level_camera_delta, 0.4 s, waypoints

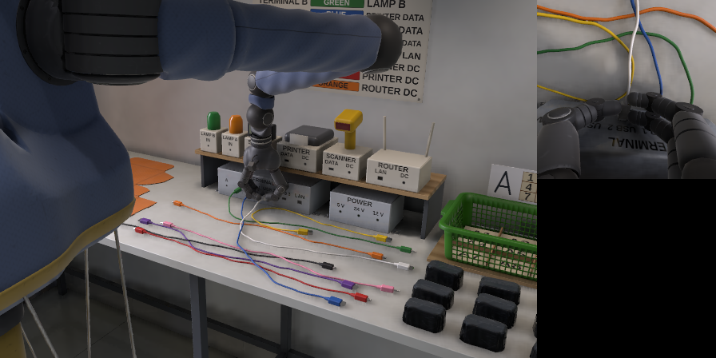R -13 627 1514, 3 99 12, -91 -2 42, 8, tips 0 -19 159, 15 10 160, -15 13 161. Base. Camera 662, 0 35 94, 100 0 0

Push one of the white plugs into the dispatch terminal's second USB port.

R505500505502500503492t500515491i500490494m500487493 B500500501
